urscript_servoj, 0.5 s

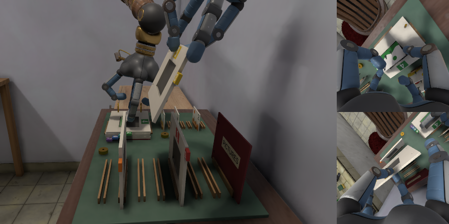R joints 30 98 -100 76 118 -100 45, 695 -172 1182, -42 0 -91, 91 0 -42, 0, tips 0 -10 178, 115 0 177, 0 9 178, -116 0 177. L joints 33 88 -113 100 95 -72 -25, 600 108 956, -21 0 -98, 0 100 0, 84, tips 0 51 180, 35 0 132, 0 -53 180, -34 0 132. Torso joints 453. Base. Camera 613 -627 1217, 13 93 -34, 99 -12 5
servoj([0.5241, 1.7180, -1.7460, 1.3231, 2.0551, -1.7521, 0.7817]) # right
rq_move(255) # right
set_thumb([0.000, -0.010, 0.178]) # right
set_index([0.115, 0.000, 0.177]) # right
set_middle([0.000, 0.009, 0.178]) # right
set_ring([-0.116, 0.000, 0.177]) # right
servoj([0.5689, 1.5311, -1.9728, 1.7406, 1.6580, -1.2577, -0.4387]) # left
rq_move(145) # left
set_thumb([0.000, 0.051, 0.180]) # left
set_index([0.035, 0.000, 0.132]) # left
set_middle([0.000, -0.053, 0.180]) # left
set_ring([-0.034, 0.000, 0.132]) # left
set_torso([0.453])
set_base([0.000, 0.000, 0.0000])

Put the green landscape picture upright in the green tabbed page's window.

servoj([0.5238, 1.7184, -1.7456, 1.3220, 2.0557, -1.7532, 0.7812]) # right
set_thumb([0.000, 0.012, 0.164]) # right
set_middle([0.001, -0.021, 0.156]) # right
servoj([0.5795, 1.5351, -2.0171, 1.8257, 1.4713, -1.1685, -0.3067]) # left
rq_move(164) # left
set_thumb([0.000, 0.048, 0.179]) # left
set_middle([0.000, -0.049, 0.179]) # left
set_ring([-0.035, 0.000, 0.132]) # left
set_base([0.000, 0.000, -0.0002])
